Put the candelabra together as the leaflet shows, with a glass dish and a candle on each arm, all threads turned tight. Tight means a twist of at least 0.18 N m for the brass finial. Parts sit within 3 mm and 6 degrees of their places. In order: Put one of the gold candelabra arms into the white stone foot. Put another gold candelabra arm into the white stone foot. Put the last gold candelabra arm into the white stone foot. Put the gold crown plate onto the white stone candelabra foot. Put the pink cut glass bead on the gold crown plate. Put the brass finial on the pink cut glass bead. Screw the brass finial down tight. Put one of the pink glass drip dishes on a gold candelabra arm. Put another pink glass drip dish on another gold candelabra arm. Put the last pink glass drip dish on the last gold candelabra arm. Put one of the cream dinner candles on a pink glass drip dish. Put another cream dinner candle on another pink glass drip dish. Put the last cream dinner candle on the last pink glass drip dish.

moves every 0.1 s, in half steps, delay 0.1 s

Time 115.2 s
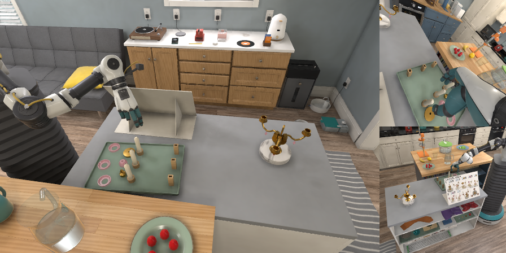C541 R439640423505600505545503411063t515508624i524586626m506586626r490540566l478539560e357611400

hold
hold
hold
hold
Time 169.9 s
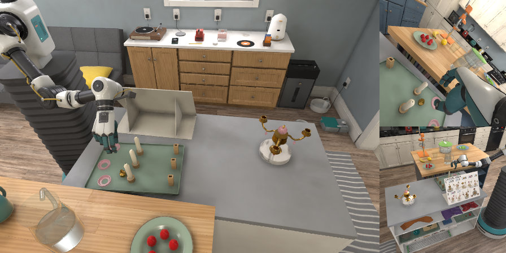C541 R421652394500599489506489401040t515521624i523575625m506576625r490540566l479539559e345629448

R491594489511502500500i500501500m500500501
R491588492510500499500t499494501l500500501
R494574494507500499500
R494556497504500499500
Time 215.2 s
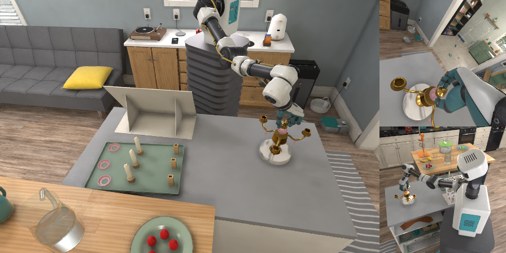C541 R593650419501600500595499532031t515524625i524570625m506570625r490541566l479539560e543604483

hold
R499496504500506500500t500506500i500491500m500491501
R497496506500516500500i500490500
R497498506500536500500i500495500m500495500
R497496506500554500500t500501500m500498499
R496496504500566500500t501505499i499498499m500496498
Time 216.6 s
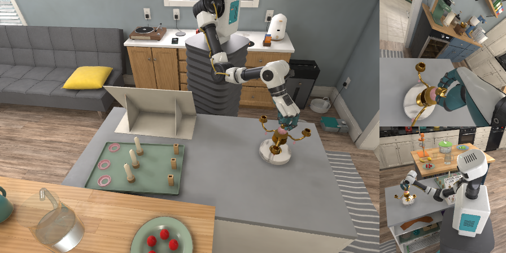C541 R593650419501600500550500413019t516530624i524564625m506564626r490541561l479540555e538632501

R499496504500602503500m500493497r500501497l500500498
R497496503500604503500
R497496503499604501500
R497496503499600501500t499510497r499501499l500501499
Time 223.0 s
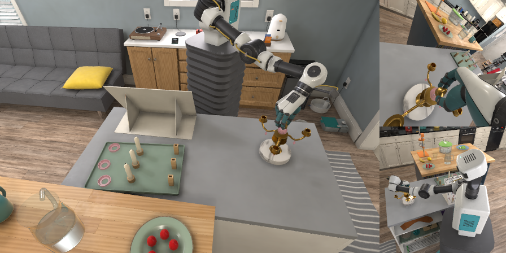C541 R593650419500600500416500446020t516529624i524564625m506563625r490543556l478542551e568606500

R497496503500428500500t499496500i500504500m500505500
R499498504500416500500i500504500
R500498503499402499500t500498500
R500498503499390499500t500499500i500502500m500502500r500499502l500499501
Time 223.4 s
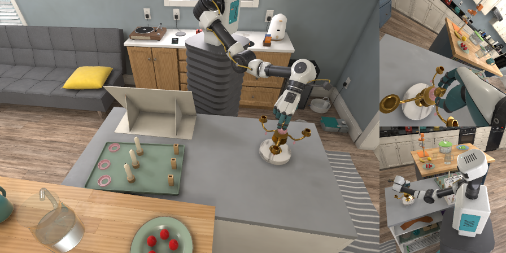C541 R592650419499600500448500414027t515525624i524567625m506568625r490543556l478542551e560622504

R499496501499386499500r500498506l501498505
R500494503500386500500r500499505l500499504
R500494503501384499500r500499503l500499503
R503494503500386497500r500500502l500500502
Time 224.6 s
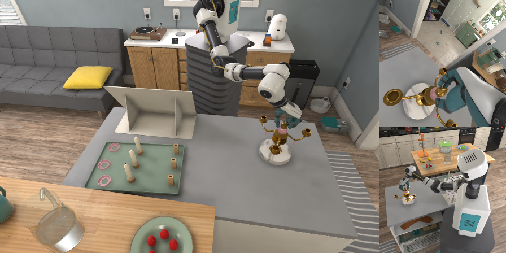C541 R592650419500600500600500507030t515524624i524569625m506569625r490541565l478540558e537615486

R500494506500464500500
R500496506500484500500
Rl500499501
hold
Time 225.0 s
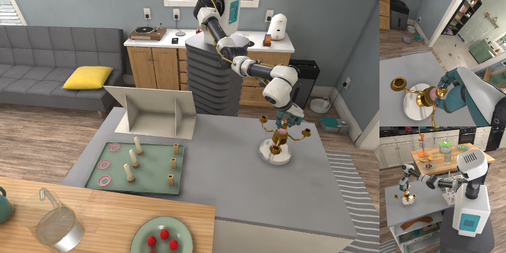C541 R593650419500600500595500532030t515524624i524569625m506569625r490540566l479540559e543604483

hold
R499494504499506501500t500505500i500495500m501495500
R499496504499516501500
R499496504500536500500i500494500m500495500
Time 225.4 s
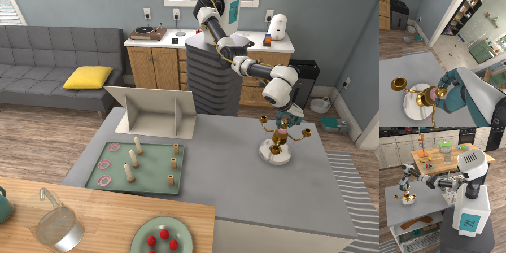C541 R593650419500600500595500531029t515525624i524569626m506569625r490540566l479539560e543604483

R499496504500554500500t500504500i500494500m499500500
R497496506499566499500t500501500i499498500m500499500
R499496504499580499500t500505499i499497499m500497499r500500499l500501499
R500498503500592500500t501509497i498495498m500494498r500500497l501500497
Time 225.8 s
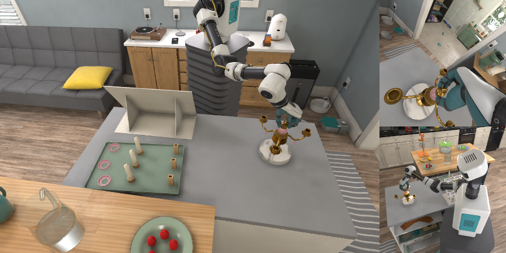C541 R593650419500600500600500505021t515529625i525564626m506566626r490540566l479539560e535618487

R500498503500600500500t501510497i499494498m500493497
R500496503500604500500r500500497l501500497
R500496503500604500500i499494498r500500497l501500497
R499496501499604501500r500500497
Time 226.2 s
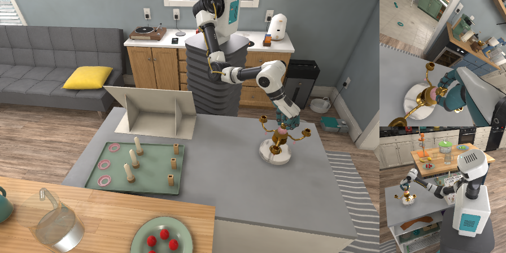C541 R593650420500600500583500444019t515530624i524564626m506566625r490540563l479539557e533630497

R499496501499602501500r500500497l500500498
R497496503499602501500r500500497l500500498
R497496503499602501500
R497496503500604503500r500501498l500501498
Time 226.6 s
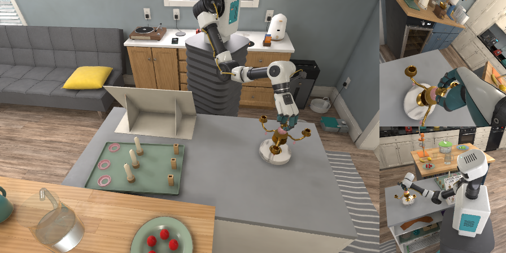C541 R593650420501600500517500401019t516530624i525564625m507565625r491540559l479539554e546632505

R497494503500604503500
R497494503499600501500
R497494503499588501500t499509498r499501499l500501499
R496494504499572501500
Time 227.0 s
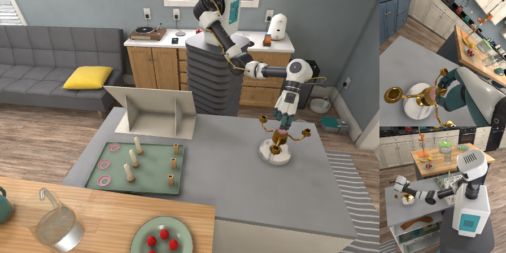C541 R593650419500600500448501415019t516530624i524564625m507565625r491540558l479540552e560622505

R496494504499562501500
R496494504500548500500t499510497m499496499r500501499l500501499
R496494504500526500500
hold
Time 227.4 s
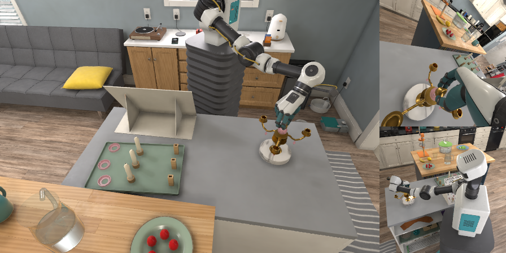C541 R593650419500600500416500446020t516529624i524563625m506564625r490541557l478541551e568607500

Rt499511497i499496499m500497499r500502499
hold
R496496504500498500500t499508498i499497499m500498499r500501500
R496496504501484499500t500503500i500499500m500499500r500499500
R496496504501466499500t500499500i500501500m500501500
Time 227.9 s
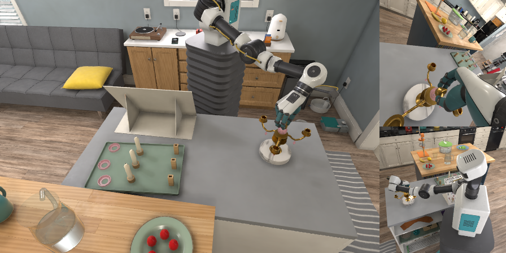C541 R593650419499600500414499449020t516529624i524563625m506564625r490543556l478542551e569605500

R496496504500444500500t500497500i500503500m500503500r500499500
R499498504500428500500t499496500i500504500m500505500
R499498504500416500500
R500498503500402500500i500503500r500500501l500500501
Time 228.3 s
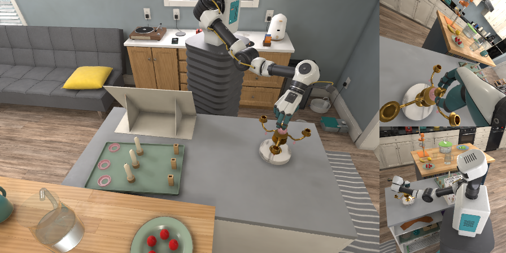C541 R592650419500600500431500428024t516526624i524565625m506566625r490542556l478542551e563618503

R500498503499390499500m500501500r500499502l501497503
R500496503499386499500r500499506l501498505
R500494503500386497500i499501500m500501500r500499505l500499504
R501494501501386499500l500500503
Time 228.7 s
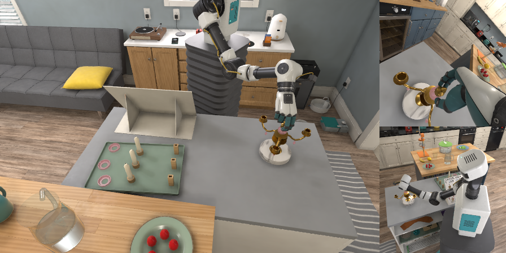C541 R592650420499600500503500400030t516524625i524569625m506569625r490541558l479539553e549631506

R500496503501384499500r500500502l500500503
R500496503500384497500r500500502l500500503
R500496503500386497500l500500502
R500494503500390497500r500500502l500500502
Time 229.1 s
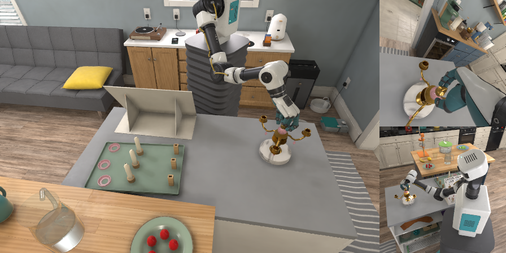C541 R592650419499600500567501425031t516524625i523570625m506570625r490541562l478539557e534630497

R501492504501398499500r500500502
R501492504503414497500
R501494504503432497500r500500502
R500496503501444499500l501500500
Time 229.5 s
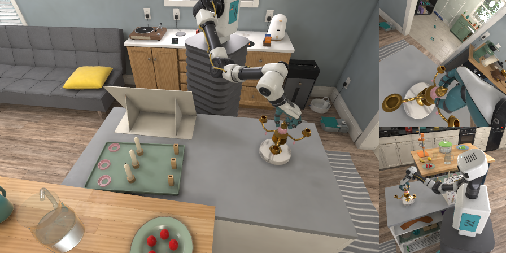C541 R592650419499600500600501496031t516524625i523570625m506570625r490541565l478539559e535618488

R500494503500448500500
R500494506500462500500
hold
hold
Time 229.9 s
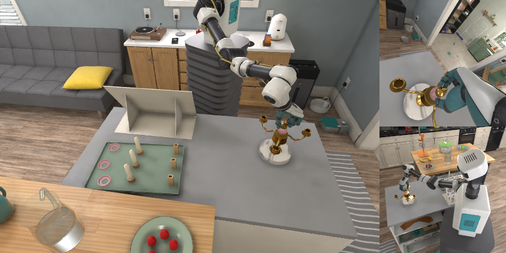C541 R593650419500600500595500531031t516524625i523570625m506570625r491541566l479539559e543604483

hold
R499496504500506500500t499506500i500495500m500495500
R499496504500516500500
R499496504500536500500i500495500
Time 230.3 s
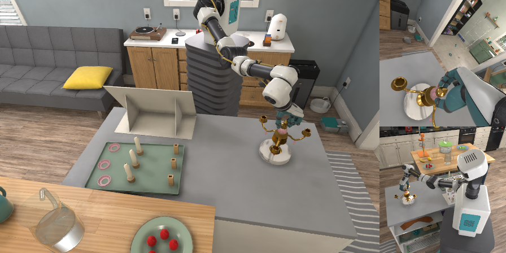C541 R592650419500600500595500532031t516524625i523570625m506570625r491541566l479539559e543604483

R499494504499554499500t500505500i500495500m501500500
R499496504499566499500t501503499i500498499m500498499
R499496504500580500500t501507498i499497499m500496499r500500498l500500499
R500496503500592500500t502509497i499496498m500494498r499500497l500500497
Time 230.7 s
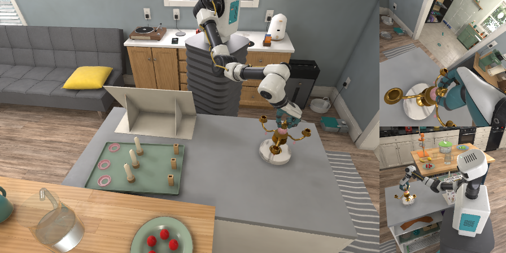C541 R592650419500600500600500499021t514529625i524565626m506567625r491541566l479539559e535618487

R501496504500600500500t501507498m500495498
R501496504500604500500t501507498i499494498m500495498r500500497
R500496503499604501500t501508498m500495498r500500497l501501498
R500496503499604501500t501509497m500494498l501501498
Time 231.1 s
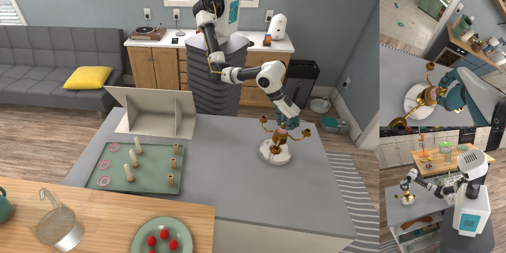C541 R593650420500600500583500444020t515531624i524565625m506566625r490540563l479540557e533630496

R499494501499604501500r500500497l501501498
R499494501499604501500l500500498
R499494501499604501500r500501497l500500498
R497494503499602501500
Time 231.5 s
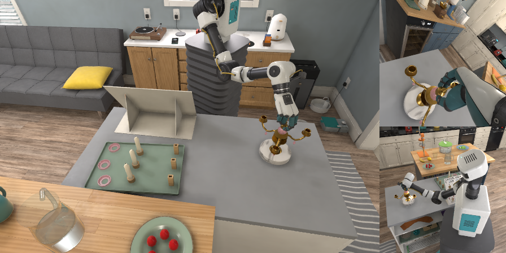C541 R593650420501600501517500401020t515530624i524565625m507565625r490541560l479541554e546632505

R497494503499602501500t502510498m499496499r500501497l500501498
R497494503500602503500
R497494503500588503500
R496494504499574501500r499501499l500501499
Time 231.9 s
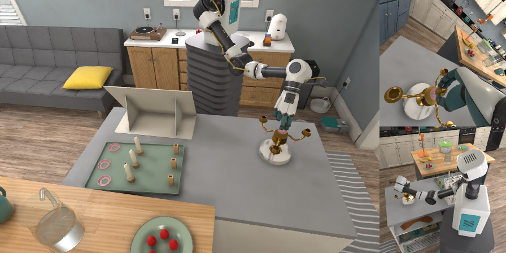C541 R593650419500600500448501414020t515530624i524564625m506565625r490541557l478541552e560622505

R497494503499564501500
R496494504500548500500
R496494504500526500500
hold
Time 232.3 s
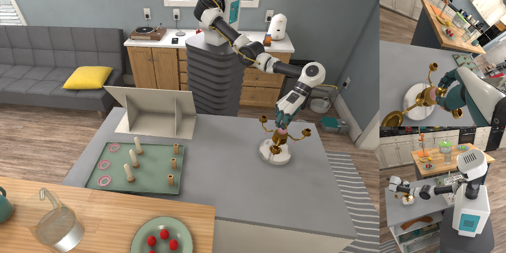C541 R593650419499600500416500446020t515529624i524564625m506564625r490542556l478542551e568607500

hold
hold
R497496503500484500500t501506499i499498500m500499500
R497496503500466500500t499500500i500499500m500501500
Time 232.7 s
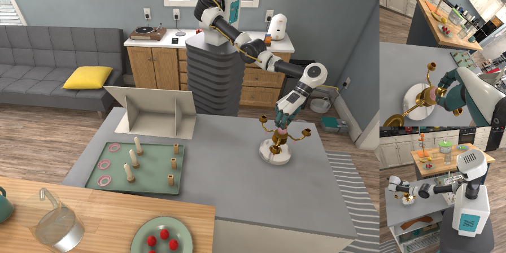C541 R593650419499600500414499449020t515529624i524564625m506564625r490542556l478542551e569605499

R496496504500442497500t500498500i500502500m500502500
R496496504500426497500t499496500i500504500m500505500
R497498503500414500500i500504500
R500498503500402500500i500502500
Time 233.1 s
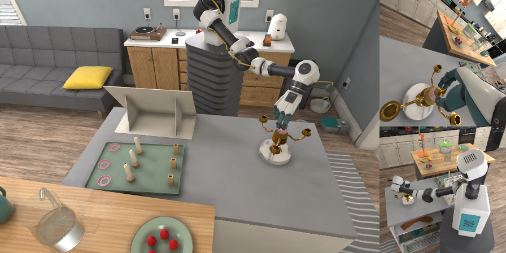C541 R592650419500600500436500423025t516526625i524566625m506566625r490542556l478542551e562619504

R500498503500394500500t500498500r500500503l501498502
R500496503499388499500i500501500r500499504l500499503
R500496503499384499500r501497504l501498506
R500496503500384497500m501501500r500499505l500499503
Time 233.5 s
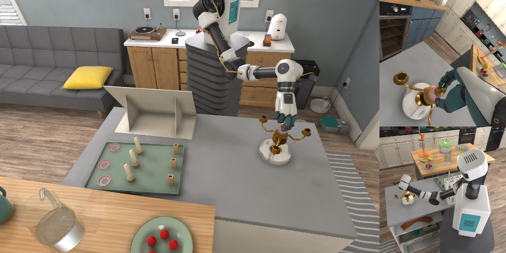C541 R592650419499600500503500400030t515524625i524569625m506569625r490542558l478541553e549631505

R500496503501386499500r500500504
R501496504501386499500r500500504l500500502
R501496504500386497500r500500502
R501494504500390497500r500500502
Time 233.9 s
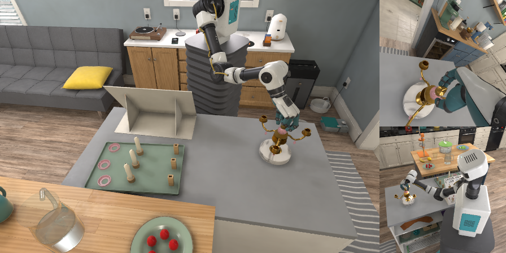C541 R592650419499600500574501432031t515524625i524569625m507570625r490541564l478540556e534630498

R500492503503398497500l500500502
R501492504503414497500r500500501
R500494503501432499500
R501496504500444500500l501499501
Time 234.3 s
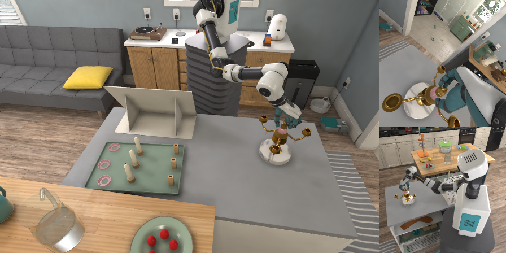C541 R592650419500600500600500496031t515523625i524569625m507570625r490540565l478540559e535618488

R501496504500448500500
R500494506501464499500
R497494506500482500500
hold
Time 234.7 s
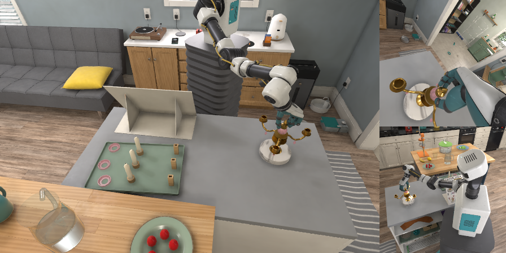C541 R593650419500600500595500531031t515523625i524569625m507570625r490540566l479539560e543605483

hold
hold
R501496504500508500500t500506500i500496500m500495500
R501496504500518500500
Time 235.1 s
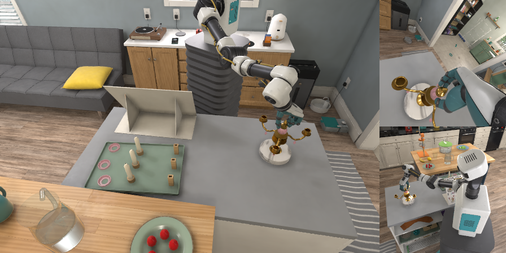C541 R592650419500600500594500533031t515523625i524569625m507570625r490540566l479539560e543604483

R499496504500536500500t500506500i500496500m500495500
R497496506499554499500t500506500i500495500m500495500
R497496506499566499500t500500499m499500500
R499496504500578500500t500503499i499499500m500498499
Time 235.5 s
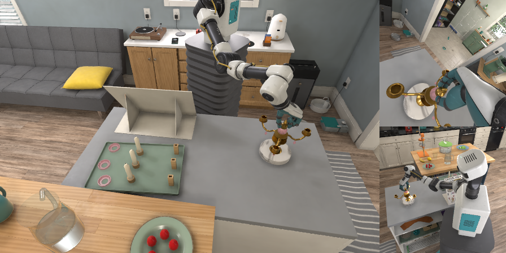C541 R593650419500600500599500510022t515529625i524565625m507566626r490540566l479539560e537614486

R500496503500592500500t502508498i499498499m500495498r500500498l500500498
R500498503500602500500t502512497i499496498m500492497r500500497l501500497
R500498503500604500500t502510497
R500496503500604500500t502510497i499494498r500500497l501501497
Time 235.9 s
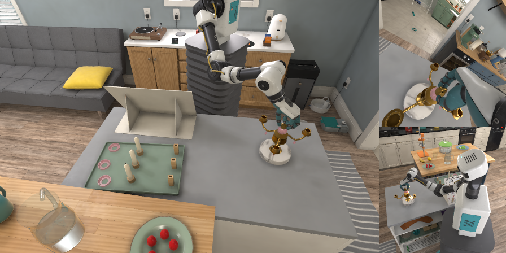C541 R592650419500600500588500452020t514531624i524565625m507566626r490540564l479539558e532627494

R500496503499602501500r500500497
R500496503499604501500l500500498
R499496501499604501500r500500497l500500498
R499496501499604501500
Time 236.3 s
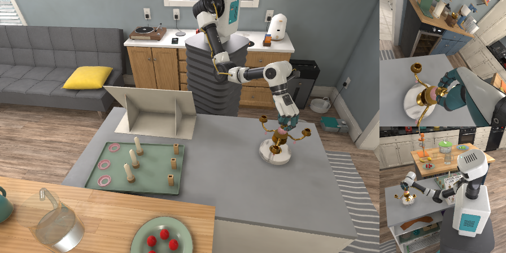C541 R593650420500600501534500406019t515531624i524565625m507565625r490540561l479540555e542633503

R497496503499602501500t502507498i499497499m500496498r500501497l500501498
R497496503500604503500l500501498
R497496503500602503500
R499494501499588501500m499497499r500501499l500501499
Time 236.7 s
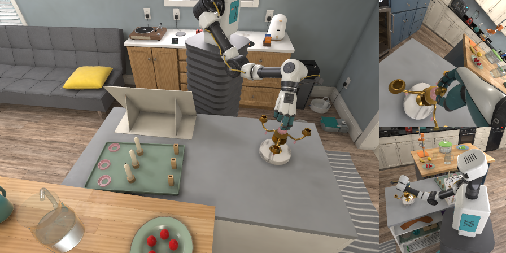C541 R593650420501600501464501407020t515530624i524565625m507564625r490541558l479540553e557626505

R497494503499572501500
R497494503499562501500
R497494503500548500500t503510498i499496500r499501499l500501499
R497496503500526500500t503512497i499495499m500497499
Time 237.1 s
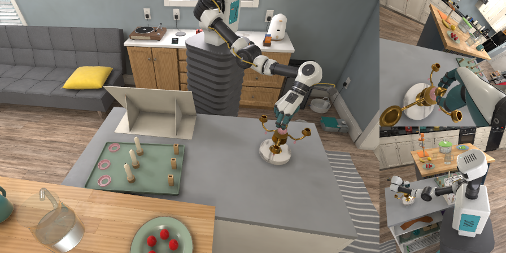C541 R593650419500600500421500439020t514529624i524565625m506564624r490542557l478541552e567611501

Rr499501499
R499496501t504513497
Rm500498500
hold
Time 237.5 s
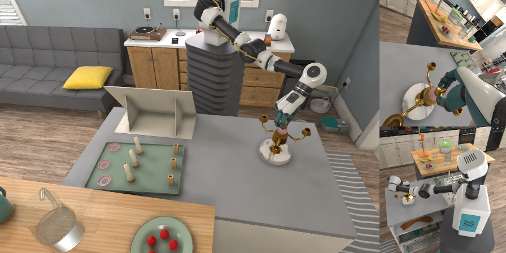C541 R593650420499600500414500449019t514529624i524564625m506563624r490542556l478542551e569605499

R499496501499496499500t503509498i499496499m500499500
R499496501499484499500t501503500i500499500
R499498501499466499500t500499500i500501500m500501500
R499498501500446500500t500497500i500503500m500503500
